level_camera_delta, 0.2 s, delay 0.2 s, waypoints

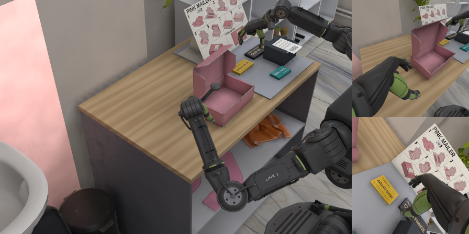R 324 1066 1713, -2 100 8, -93 -5 38, 74, tips 15 2 124, 24 91 126, 6 91 126, -10 40 66, -21 39 59. L 92 1042 1205, 49 82 29, 52 0 -86, 69, tips 15 -4 124, 24 -89 125, 6 -89 125, -10 -40 66, -22 -39 60. Base. Camera 1175, -1 66 75, 100 1 0

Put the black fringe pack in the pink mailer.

R505507548493533499499t500500500i500500500m500500500r500500500l500500500 L500500500500502502501t500500500i500500500m500500500r500500500l500500500 B500500500
